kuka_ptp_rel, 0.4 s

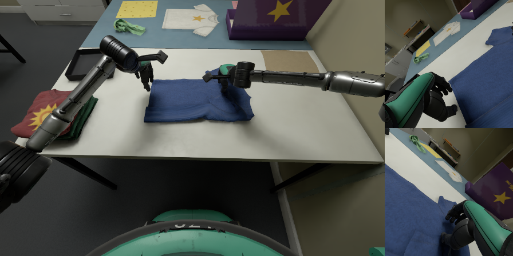R joints 85 34 -106 82 28 -43 81, 645 -124 812, 21 1 -98, 98 7 21, 32, tips 15 24 124, 21 70 125, 4 70 125, -13 71 121, -28 72 109. L joints 44 30 -38 94 25 -76 35, 598 165 864, 0 -1 -100, -100 0 0, 32, tips 15 -23 125, 21 -70 125, 4 -70 126, -12 -70 122, -28 -72 109. Torso joints 257. Base. Head 0 51. Camera 122 0 1296, 54 0 -84, 0 -100 0

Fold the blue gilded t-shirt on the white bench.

R: PTP_REL {A1 2.33, A2 -3.47, A3 0.37, A4 -7.15, A5 12.41, A6 0.00, A7 -8.93}
L: GRIP(31.5)
